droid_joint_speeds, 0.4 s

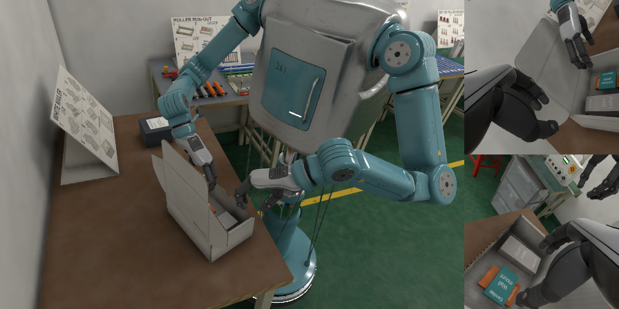R joints 41 21 -52 90 67 -72 -43, 415 -27 164, 0 0 -100, 0 100 0, 78, tips 15 0 124, 21 93 126, 4 93 125. L joints 11 38 -12 122 57 -69 -16, 417 189 245, 14 -15 -98, -66 72 -21, 29, tips 15 -25 124, 21 -69 125, 4 -69 125. Torso joints 447. Base. Camera 789 501 766, -53 -58 -62, -77 64 7

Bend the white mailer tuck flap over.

[-0.08, 0.13, 0.03, 0.08, 0.04, 0.02, -0.06, 0.24, 0.000, 0.010, 0.000, 0.000, -0.007, 0.000, 0.000, -0.009, 0.000, 0.06, -0.07, 0.01, 0.10, -0.17, -0.05, 0.23, 0.70, 0.000, 0.000, 0.000, 0.000, 0.000, 0.000, 0.000, 0.000, 0.000, 0.000, 0.000, 0.000, 0.000]
